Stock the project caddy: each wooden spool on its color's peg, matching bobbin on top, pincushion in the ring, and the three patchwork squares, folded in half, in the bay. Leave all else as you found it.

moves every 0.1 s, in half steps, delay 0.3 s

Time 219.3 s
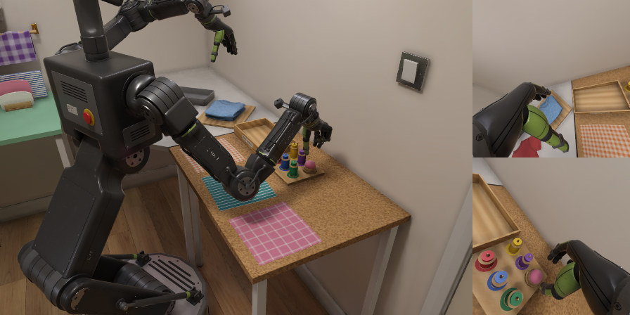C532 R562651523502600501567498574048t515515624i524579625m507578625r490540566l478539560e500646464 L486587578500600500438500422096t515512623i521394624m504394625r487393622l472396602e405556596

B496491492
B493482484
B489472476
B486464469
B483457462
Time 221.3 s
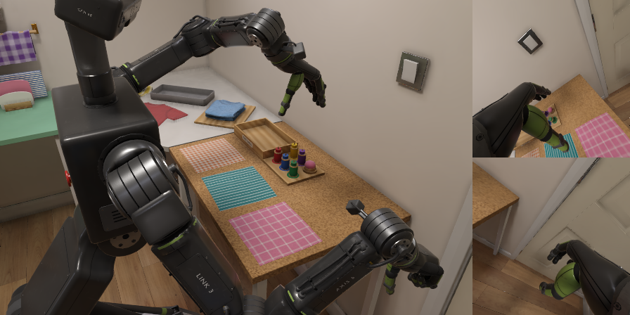C532 R584651376502600501593498538048t515515624i524579625m507578625r490540566l478539560e503646349 L539587458500600500410500456096t515512623i521394624m504394625r487393622l472396602e474556509

hold
hold
hold
hold
hold
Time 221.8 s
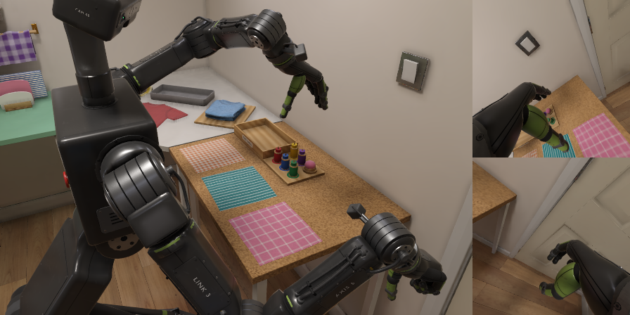C532 R584651375502600500593498538048t515515624i524579625m507578625r490540566l478539560e502646348 L539587458500600500410500456096t515512623i521394624m504394625r487393622l472396602e474556508

hold
L497498501
Li501500500r500508501l500501501
R498498499 Li502500500m501500500r500538496l502520507
Lm502500500r502563471l505552499
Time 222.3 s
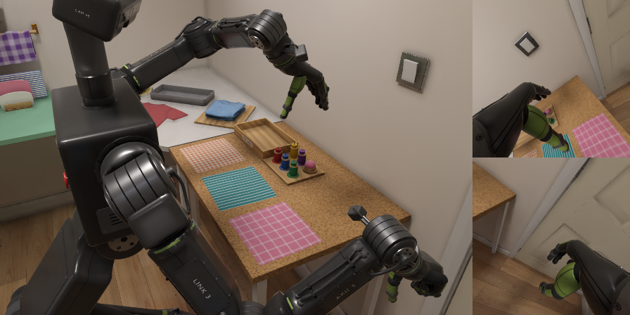C532 R584651375502600500593498538048t515515624i524579625m507578625r490540566l478539560e502646348 L539587457500600500410500456096t515512623i521394624m504394625r487393622l472396602e474556508

Li502500500r502555450l507563471
Lr502528451l505543452
Lr501505472l502514460
Ll501500484
Lr500499497l501500498
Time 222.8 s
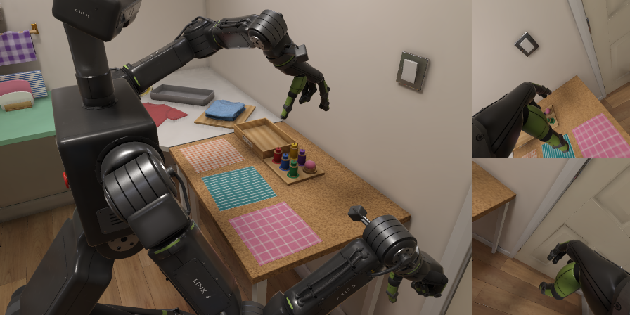C532 R584651375502600500593498538048t515515624i524579625m507578625r490540566l478539560e502646348 L539587457500600500410500456096t515512623i523395624m506394625r489459584l478457590e474556508

Lr500500498l501500498
L496504500500502500500l500499497
L496512500499504502500e505516502
L496522500499508502500e508528506
L496532498501510503500e512542508
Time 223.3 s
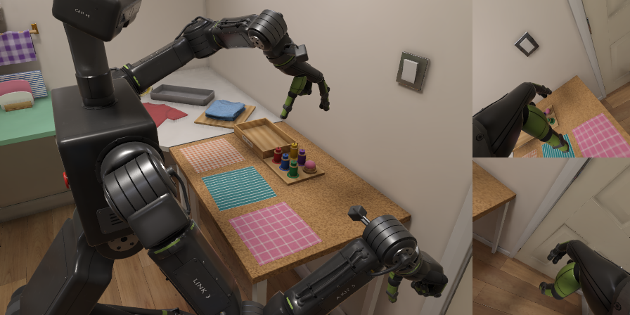C532 R584651375502600500593498538048t515515624i524579625m507578625r490540566l478539560e502646348 L539588457500600500410500457096t515512623i524395624m506394625r490460566l479461561e475556508

L495540496501512503500e515554507
L494548495498516504500e514564508
L491556496497518503500e510572513
L488560497497518503500e505578513
Re504502500 L486562496497518503500e503590508
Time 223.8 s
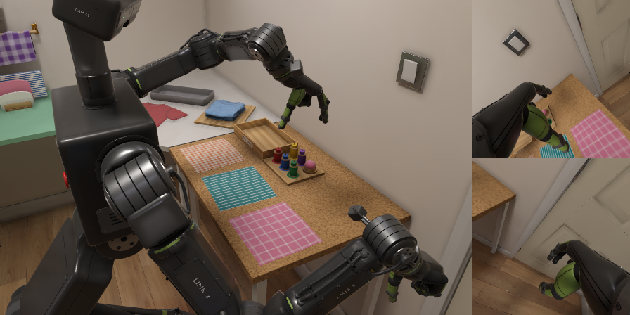C532 R584651375502600500593498538048t515515624i524579625m507578625r490540566l478539560e502646348 L539597456497600500406497467096t515512623i524395624m506394625r490460566l479461560e477569511

Re503498499 L484564497496516500500e499600506
L483564499496516500500e490606507
L479566502496514500500e484606502
L476566505495512498500e477606498
L473564508495510498500e469606497
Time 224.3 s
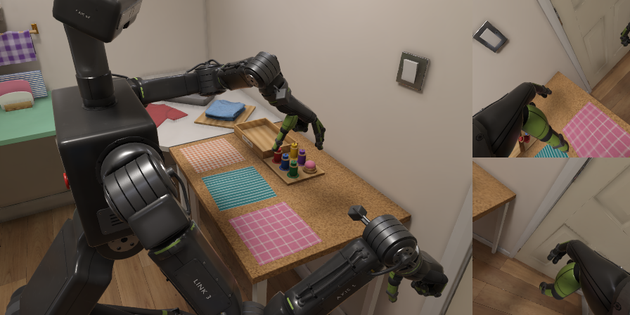C532 R584651375502600500593498538048t515515624i524579625m507578625r490540566l478539560e502646348 L536615455495600497402495483096t515512623i524395624m506394625r490460566l479461560e477593513

L471562511495508498500e462602492
L470558513495504496500e455598489
L469556517e450592484
L467552520498500499500e448584484
L466550522498498499500e446574485
